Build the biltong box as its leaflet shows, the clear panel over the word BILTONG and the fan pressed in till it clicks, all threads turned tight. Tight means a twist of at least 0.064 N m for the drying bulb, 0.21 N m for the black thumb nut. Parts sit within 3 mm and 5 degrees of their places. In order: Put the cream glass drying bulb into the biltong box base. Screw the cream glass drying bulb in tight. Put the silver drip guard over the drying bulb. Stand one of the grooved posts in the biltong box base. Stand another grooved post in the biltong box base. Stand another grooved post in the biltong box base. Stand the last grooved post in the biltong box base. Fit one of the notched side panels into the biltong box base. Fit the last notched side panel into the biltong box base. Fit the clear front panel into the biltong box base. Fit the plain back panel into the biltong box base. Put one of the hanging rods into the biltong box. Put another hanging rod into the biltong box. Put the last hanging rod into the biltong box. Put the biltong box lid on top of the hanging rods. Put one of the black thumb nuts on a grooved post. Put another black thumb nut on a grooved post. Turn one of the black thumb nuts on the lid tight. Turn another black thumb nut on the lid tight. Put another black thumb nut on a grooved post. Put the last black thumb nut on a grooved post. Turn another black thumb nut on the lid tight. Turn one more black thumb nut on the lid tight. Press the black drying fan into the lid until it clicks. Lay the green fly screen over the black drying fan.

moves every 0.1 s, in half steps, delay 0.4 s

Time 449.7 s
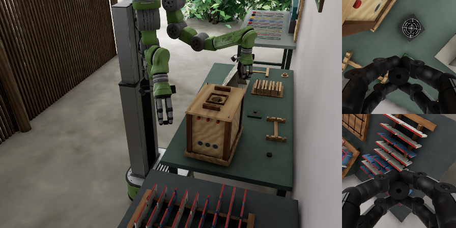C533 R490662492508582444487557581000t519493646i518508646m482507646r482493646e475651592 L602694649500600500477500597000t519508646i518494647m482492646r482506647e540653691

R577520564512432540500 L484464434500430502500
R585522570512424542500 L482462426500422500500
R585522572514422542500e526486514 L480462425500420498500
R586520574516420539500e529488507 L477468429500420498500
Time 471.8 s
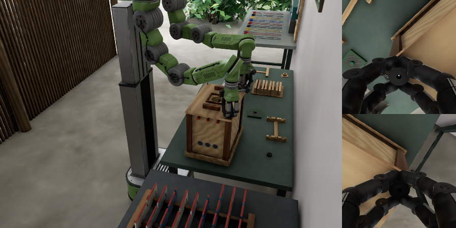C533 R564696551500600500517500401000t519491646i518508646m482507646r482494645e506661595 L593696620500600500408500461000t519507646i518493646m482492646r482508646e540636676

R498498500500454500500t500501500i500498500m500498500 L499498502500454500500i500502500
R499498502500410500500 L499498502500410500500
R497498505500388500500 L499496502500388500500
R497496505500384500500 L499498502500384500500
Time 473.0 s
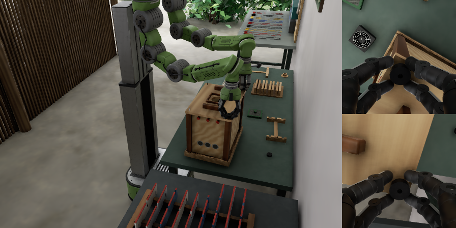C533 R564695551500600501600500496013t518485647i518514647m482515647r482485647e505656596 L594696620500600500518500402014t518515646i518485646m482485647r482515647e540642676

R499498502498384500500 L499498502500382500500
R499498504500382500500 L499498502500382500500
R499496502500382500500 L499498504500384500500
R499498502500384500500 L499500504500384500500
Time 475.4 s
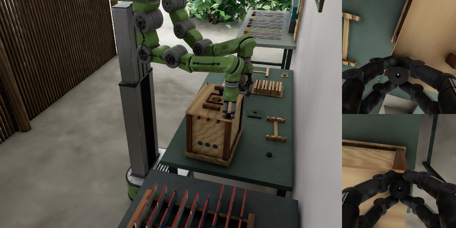C533 R564695551500600500473500404008t518490647i518514647m482508648r482492647e502638598 L593695620500600500400500505003t518509647i518490647m482491647r482507648e543657673

R497496505498616500500i500493498m500492497 L497498505500618500500
R497496505498618500500t500506498i500492497m500491496r500506497 L497498503500618500500t499494497r500489495
R497496505500618500500i500492497m500490496r500508497 L497498503500618500500i500511495
R497498505500618500500 L497498505500618500500
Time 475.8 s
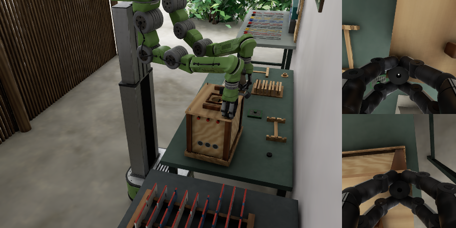C533 R564696551500600501445500417002t519492646i518511646m482507646r482494645e502640598 L593696620500600500407500535000t519507646i518492647m482493646r482506647e543656674

R497498505500616500500 L497498505500618500500
R497496505498618500500t499505498m500490496 L497498505500618500500
R497496505500616500500 L497498503498616500500
R499498504500618500500 L497498503500616500500
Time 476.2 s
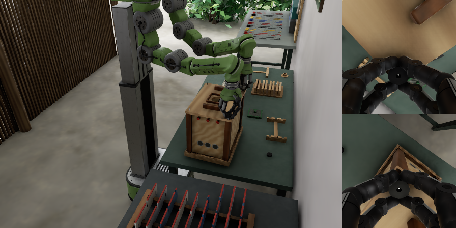C533 R564696551500600500401500484000t519493646i518509646m482506646r482494645e503644598 L594696620500600500463500593000t519505646i518492647m482493646r482506647e542654674

R499498504500618500500 L497498505500618500500
R499498504500618500500 L497498505500618500500
R497498505500616500500 L497498505500616500500m500511496
R497496505500618502500 L497498505500618500500
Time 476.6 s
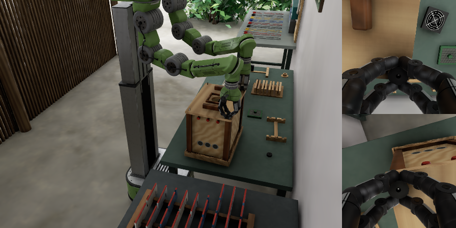C533 R564696551500600500422500562000t519493646i518508645m482506646r482494646e503649598 L594696620500600500544500590000t519505646i518493646m482493646r482505647e542652675

R497498505500616502500 L497498505500618500500
R497498505500616500500 L497498505500616500500
R497498505500618500500e505506497 L497498505500616500500e502492500
R497498505500618500500 L497498505500618500500m500510495
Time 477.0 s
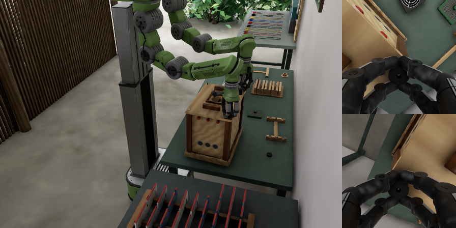C533 R564696551500600500494500600000t519493646i518508645m482506646r482494646e504653597 L594696620500600500596500528000t519505646i518493646m482493646r482505647e541649675

R497498505500618500500 L498498507500618500500
R497498505500618500500 L497498505500618500500
R497498505500616500500 L497498505500616500500e500468502
R497498505500616500500 L497498505500618500500r500488495
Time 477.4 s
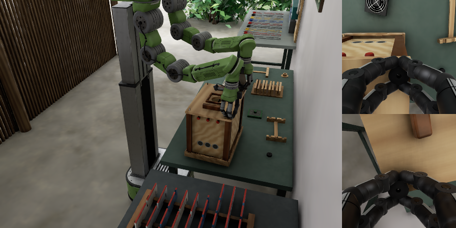C533 R564696551500600500561500579000t519493646i518508645m482506646r482493646e505656596 L594696620500600500590500457000t519505646i518493646m482494647r482506647e541646675

R498498507500616500500 L497498505498616500500
R498498507502618500500 L497498505498618500500
R498498507502616500500 L497498505500616500500
R498498507500616500500 L497498505500616500500
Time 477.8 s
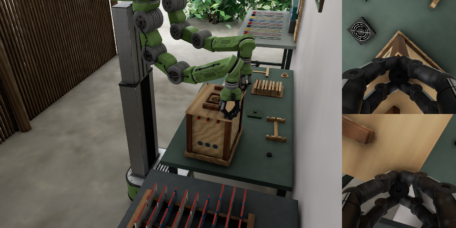C533 R564696551500600500600500497000t519494646i518508645m482506646r482494646e506659596 L593696620500600501518501402000t519506646i518493646m482494646r482506647e541643676

R498498507500610500500t500505498i500493497 L497498505498610500500i500509496
R498498507500572500500t500502499i500496498m500494497r500505498 L497498505498572500500t499498498i500505497m500506497r500493496
Rt500496500i500502500m500502499r500497500 Lt499504500i500498499m500498499r500502499
R497498505500504500500t499492501i500506501m500508500r500492501 L497498505500504500500t499508501i500494500m500493500r500508500
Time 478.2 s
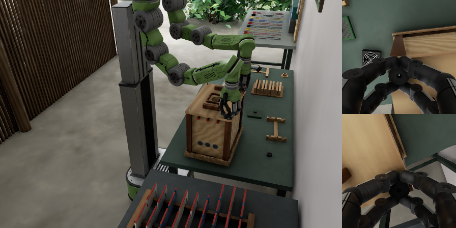C533 R564696551500600500572500431000t519494646i518508645m482506646r482494646e506661595 L593696620500600500448500415000t519506646i518493646m482494646r482506647e540638676

Rt499491501i500506501m500508500r500491501 Lt499509501i500493500m500493500r500509500
R499496504t499492501i500506501m500508501r500491501 Lt499508501i500493501m500492501r500509500
R499496504t500497500m500506501r500496500 Lt500503500i500494501r500504500
Ri500501500m500502500r500499500 Li500496501m500498500
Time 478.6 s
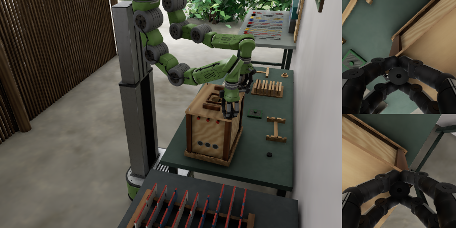C533 R564696551500600500518500402000t519494646i518509646m482506646r482494646e506661595 L593696620500600500408500461000t519506645i518492646m482493646r482506647e540636677

R499498502500492500500t500501500i500499500m500499500 L499498502500492500500t500499500i500499500
R498498500500454500500r500501500 L500498500500454500500i500501500m500501500
R498498500500412500500t500501500m500499500 L498498500500412500500i500502500
R497498503500388500500 L499498502500388498500
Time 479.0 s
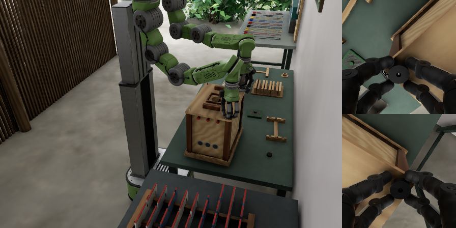C533 R564696552500600500518500402015t518484647i518515647m482515647r482485647e506661595 L593696620500600500408500461015t518516646i518485646m482485647r482515646e540636677

R497498505500382498500 L497498505500382498500
R499496504500382498500 L497500505500382500500
R499496502500384500500 L499498504500384500500
R499498502500384500500 L500498502500384500500
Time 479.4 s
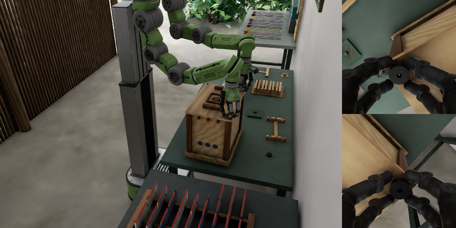C533 R564696551500600501547501412013t518485647i518515647m482515647r482485646e506660595 L593696620500600500424500435015t518515646i518484647m482485647r482515646e540637676

R499500502500384500500 L499500502500384500500
R499498502500384500500 L499500502500382500500
R499496502500382500500 L499498502500382500500
R499496502500382500500 L499496502500382500500
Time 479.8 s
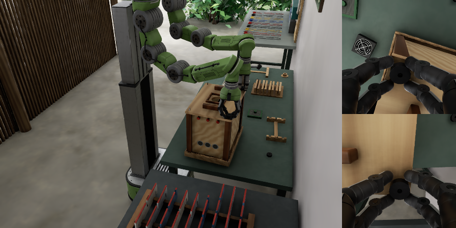C533 R564696552500600500594500466013t518485647i518514647m482515647r482486646e505657596 L593696620500600500487500401014t518515647i518485647m482485647r482515646e540642676

R497498503498384500500 L499498502500384500500
R499498504500384498500 L499498502500384500500
R499498504500384498500 L499498502500384500500
R499498502500382500500 L499498504500382500500
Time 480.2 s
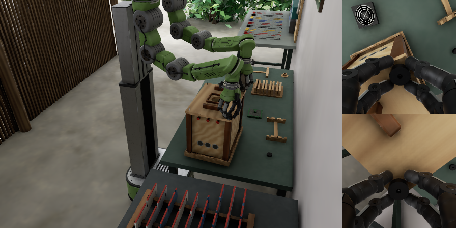C533 R564696551500600501583500555013t518485647i518514647m482515647r482486646e504653596 L593696620500600500572500431014t518515647i518485647m482485647r482515646e541645676

R499498502500382500500 L499500504500382500500
R499498502500384500500 L499498502500384500500
R497498503498384500500 L499498502500384500500
R497498503500382498500 L499498502500382500500
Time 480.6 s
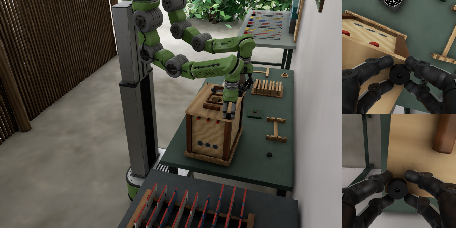C533 R564696552500600500516500599013t518485647i518514647m482515647r482486646e504650597 L593696620500600500600500506014t518515647i518485647m482485647r482515646e541649675

R499498502500384498500 L497498503500384500500
R499498502500384500500 L497500503500384500500
R499498504498384500500 L499498502500384500500
R499496504500382500500 L499498504500382500500
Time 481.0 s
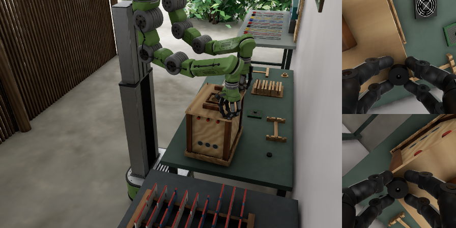C533 R564696551500600500437500578013t518485647i518514647m482515647r482486646e503646598 L593696620500600500562500578014t518515647i518485647m482485647r482515646e542652675

R499498502500382500500 L499498504500382500500
R499496502500384498500 L499500504500384500500
R499498502500384498500t500503500i500497500m500497500r500502500 L499498502500384500500t500497500i500503500m500503500r500498500
R497498503500384500500t500505500i500495500m500495500r500505500 L499498502500384498500t500495500i500505500m500505500r500496500
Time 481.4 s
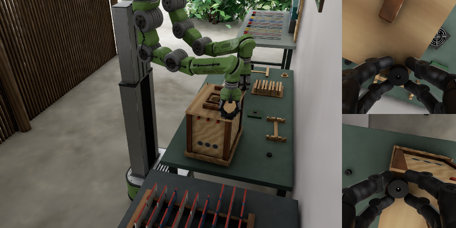C533 R564696551500600500401500517013t518485647i518514647m482515647r482486646e502643598 L593696620500600500495500600014t518515647i518485647m482485647r482515646e542654674

R497498503500390500500t500505500i500495500e503496497 L499496502500390498500i500505500m500505500
R499498502500428500500t500505500i500500499m500495500r500505500 L497498503500428500500t500495500i500505500m500505500r500496500e504504499
R499498504500470500500t500505500i500501500m500495500r500505500 Lt500495500i500506500m500505500r500496500
Rt500505500m500495500r500505500 L499498504500496500500t500501500i500505500m500501500r500496500
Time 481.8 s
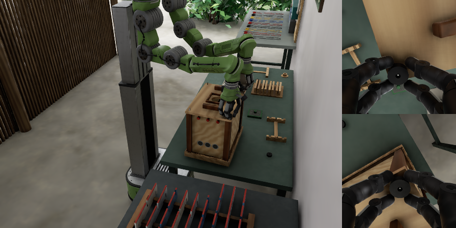C533 R564696551500600500428500430012t518486647i518514647m482514647r482486646e502639598 L593696620500600500416499555013t518514646i518486647m482486647r482515646e543656674

R497498505t500503500i500499500m500497500r500503500 Li500505499r500495500
Rt500504498i500494498m500493497r500505498 Lm500500499r500495500
Rt500504497i500491497m500492496r500506497 Lt500498499m500504498r500498499
Ri500492497 L497498505t500494498i500509496m500509497r500494497
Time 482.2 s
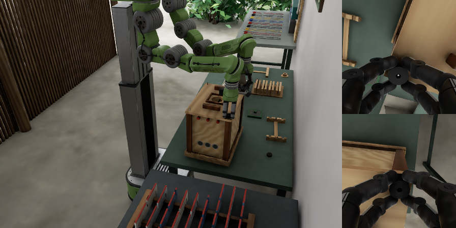C533 R564696551500600500473500404005t518491647i518512647m482510647r482490647e502638598 L593696620500600500400500506003t518510647i518490647m482489647r482511646e543657673

R497498503t500506498i500491497m500491496r500507497 Lt500492497i500511495m500511496r500492496
R497498503 Lt500494498i500509496m500508497r500494497
Li500510496m500508497r500494497
Lt500495498i500510496r500493497
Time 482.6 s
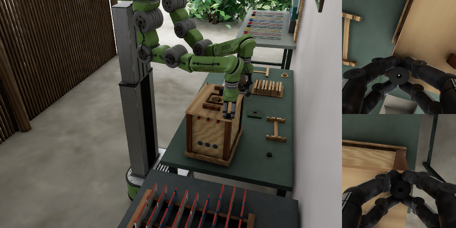C533 R564696551500600500474500404002t519494647i518512647m482508647r482494646e502638598 L594696620500600500400500506003t518511647i518492647m482490647r482508647e543657673

Lt500494498i500512495m500509496r500492496
Lm500509496
R497498503500526500500 L497498505500524500500r500491496
R497498503500570500500 L497498505500568500500m500509496
R497498503500602500500 L497498505500604500500
R497498503500614500500i500493497m500491497r500508497 L497498505500618500500
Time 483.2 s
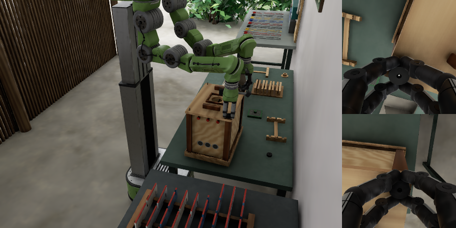C533 R564696551500600500473500404000t519496646i518510646m482507646r482494646e502638598 L594696620500600500400500506000t519507646i518494647m482494646r482507646e543657673

R497498505500616500500t499506497i500492497m500490496r500509496 L497498505500620500500
R497498505498616500500i500491497m500489496r500510496 L497498505500618500500
R497498505500616500500i500491496m500489495 L497498505500618500500
R497498505500618500500 L497498505500618500500
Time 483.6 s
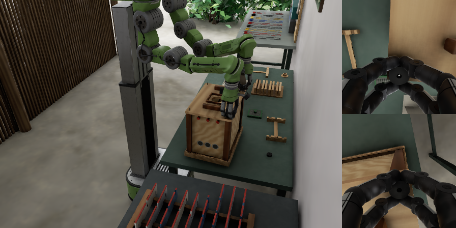C533 R564696551500600500445500416000t519495646i518509646m482507646r482494646e502640598 L594696620500600500406500535000t519507646i518494647m482494646r482507646e543657674

R497498505500618500500 L497498505500618500500
R497498505500616500500 L497498505500618500500
R497498503500616500500 L497498505500618500500
R497498503500616502500 L497498505500618500500
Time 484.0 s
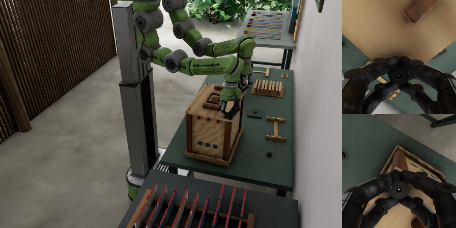C533 R564696551500600500400500493000t519495646i518508646m482506647r482494646e502645598 L594696620500600500473500596000t519507646i518494647m482494646r482506646e542655674

R497498503500616502500 L497498505500618500500
R497498503500616500500 L497498505500616500500
R497498503500618500500 L498498507500618500500
R497498503500616500500 L498498507500618500500m500509496
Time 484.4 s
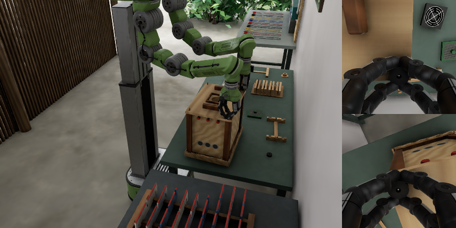C533 R564696551501600500428500569000t519495646i518508646m482504646r482496646e503649598 L594696620500600500553500585000t519507646i518494647m482494646r482506646e542653675

R495498503500616500500 L497498505500616500500
R495498505500616500500 L497498505500616498500t499495497
R495498505500618500500 L497498505500618498500
R495498505500616500500 L499498504500618500500t499497499i500509497m500505498r500494498
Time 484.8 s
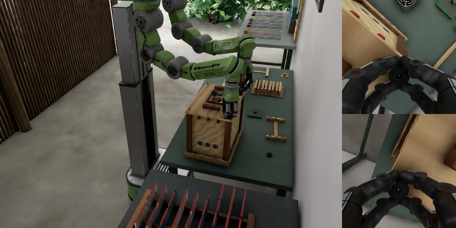C533 R564696551500600500502500600000t519495646i518508646m482504646r482496646e504653597 L593696620500600500598500518000t519507646i518494647m482494646r482507646e541650675

R495498505500616500500 L499498504500618500500m500505498
R497498505500618500500 L499498504498618500500t499497499i500511496m500506498r500492497
R495498505500618500500i500495498 L497498505500618500500i500509496m500504498
R497498505502618500500t499507497 L499498502500618500500t499499499i500510495m500502499r500490496
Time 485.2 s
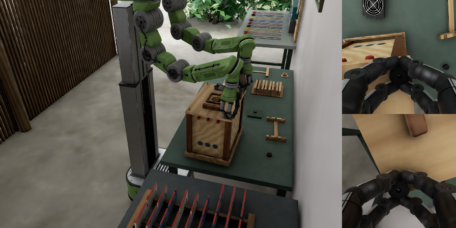C533 R564696551500600500575500566000t519495646i518508646m482505646r482497646e505657596 L593696620500600500580500440000t519506645i518494647m482495646r482507646e541647676

R497498505502618500500 L498500500498618500500t499498499i500512494m500502498r500488495
R497498505500618502500 L498500500498618500500i500513494m500503498r500489495
R497498505500594502500 L497500503500594500500m500503499
R497500505500550500500 L497500503500550500500
